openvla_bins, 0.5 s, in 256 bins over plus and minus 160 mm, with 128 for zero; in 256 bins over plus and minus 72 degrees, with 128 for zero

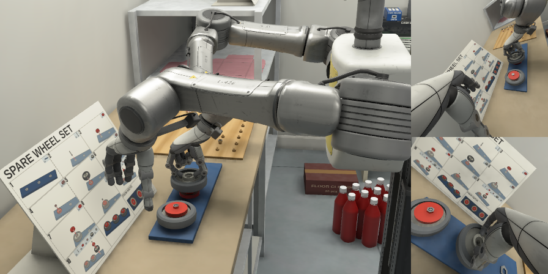R -45 106 1328, 9 90 42, -98 0 22, 15, tips 16 29 122, 18 72 123, 7 48 67, -11 46 60. L -132 101 955, 3 91 41, 55 33 -77, 104, tips 9 10 133, 25 -112 135, 6 -113 135, -11 -113 131. Base. Camera 708, -4 -91 -41

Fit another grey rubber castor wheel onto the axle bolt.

128 141 134 128 128 128 1 128 128 128 128 128 128 128 128 128 128 128 128 128 128 128 128 128 128 255 128 128 128 128 128 128 128 128 128 128 128 128 128 128 128
